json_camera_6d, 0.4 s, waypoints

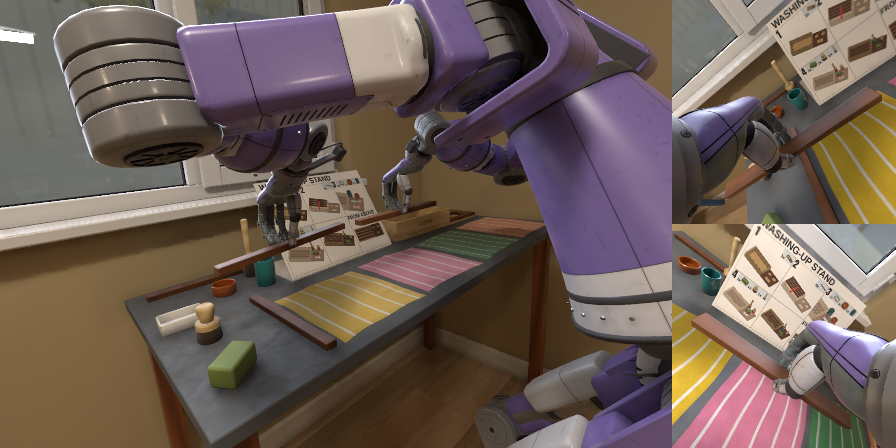R 165 -40 870, 9 97 21, -66 -10 75, 19, tips 15 27 124, 21 61 125, 4 61 125, -12 60 122. L -98 30 650, 8 97 21, 65 11 -75, 20, tips 14 -28 125, 21 -62 125, 4 -63 125, -12 -61 121. Base. Camera 329, -8 -97 -21
{"right": {"position": [0.165, -0.040, 0.870], "rotation": [-0.749, 0.204, -0.630, -0.656, -0.098, 0.748], "gripper": 0.019, "thumb": [0.015, 0.027, 0.124], "index": [0.021, 0.061, 0.125], "middle": [0.004, 0.061, 0.125], "ring": [-0.012, 0.060, 0.122]}, "left": {"position": [-0.098, 0.030, 0.650], "rotation": [0.754, -0.199, 0.626, 0.651, 0.105, -0.752], "gripper": 0.020, "thumb": [0.014, -0.028, 0.125], "index": [0.021, -0.062, 0.125], "middle": [0.004, -0.063, 0.125], "ring": [-0.012, -0.061, 0.121]}, "base": [0.000, 0.000, 0.000]}

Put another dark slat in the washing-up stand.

{"right": {"position": [0.165, -0.041, 0.870], "rotation": [-0.749, 0.204, -0.630, -0.656, -0.098, 0.748], "gripper": 0.004, "thumb": [0.015, 0.043, 0.119], "index": [0.020, 0.053, 0.123], "middle": [0.005, 0.055, 0.122], "ring": [-0.013, 0.057, 0.121]}, "left": {"position": [-0.098, 0.030, 0.650], "rotation": [0.755, -0.198, 0.626, 0.651, 0.105, -0.752], "gripper": 0.004, "thumb": [0.015, -0.041, 0.120], "index": [0.021, -0.055, 0.122], "middle": [0.004, -0.060, 0.124], "ring": [-0.012, -0.059, 0.121]}, "base": [0.014, -0.066, -0.001]}
